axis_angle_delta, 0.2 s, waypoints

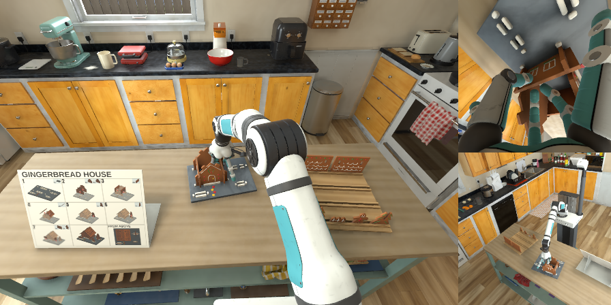R 745 201 950, 22 7 -97, -19 98 3, 21, tips 0 -19 146, 111 -36 131, 11 14 146, -11 15 147, -111 -36 131. Base. Camera 27 186 1674, 73 -2 -68, -3 -100 0

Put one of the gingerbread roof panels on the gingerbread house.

position: -0.1 -0.6 3.4; rotation: 0.35 -0.40 -0.85 0.6; gripper: 2.1; thumb: 0.0 0.0 0.0; index: 0.2 -0.1 -0.1; middle: 0.0 0.0 0.0; ring: 0.0 0.0 0.0; little: -0.3 -0.1 -0.3
base: 0.0 0.0 0.0
